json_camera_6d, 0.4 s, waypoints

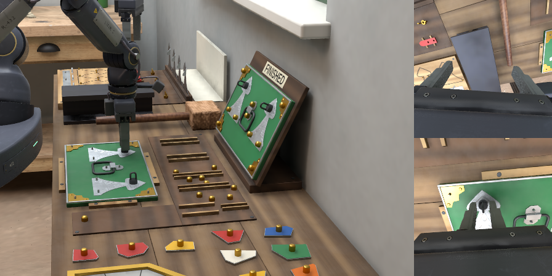R -204 13 1680, -1 95 32, 21 32 -93, 23. L -211 -277 1917, -1 95 32, -13 32 -94, 110. Base. Camera 590, 1 -95 -32
{"right": {"position": [-0.204, 0.013, 1.680], "rotation": [0.978, -0.060, 0.200, 0.209, 0.316, -0.925], "gripper": 0.023}, "left": {"position": [-0.211, -0.277, 1.917], "rotation": [0.992, 0.050, -0.116, -0.126, 0.320, -0.939], "gripper": 0.110}, "base": [0.000, 0.000, 0.000]}

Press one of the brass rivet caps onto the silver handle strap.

{"right": {"position": [-0.157, -0.011, 1.652], "rotation": [0.978, -0.060, 0.200, 0.209, 0.317, -0.925], "gripper": 0.023}, "left": {"position": [-0.211, -0.277, 1.917], "rotation": [0.992, 0.049, -0.116, -0.126, 0.320, -0.939], "gripper": 0.110}, "base": [0.000, 0.000, 0.000]}
